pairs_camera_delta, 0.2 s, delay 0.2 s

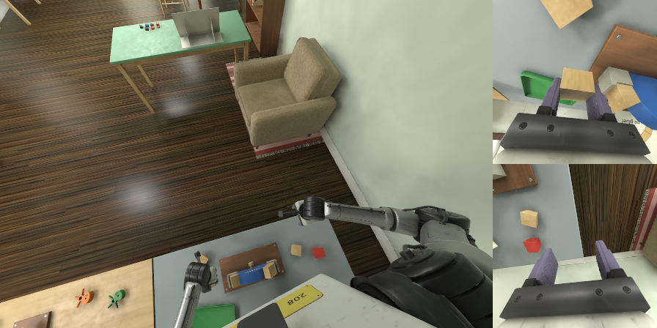R 243 232 750, 0 41 91, -27 -88 39, 64. L -168 540 756, 11 68 72, 95 -28 13, 43. Base. Camera 1008, 0 -41 -91

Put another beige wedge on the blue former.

R: position x=+0 y=+0 z=+0 | L: position x=+18 y=-12 z=-25 rotation rx=+11.3 ry=+8.5 rz=+21.6 grip=-10 | base forward=+0 left=+0 turn_left=+0.0
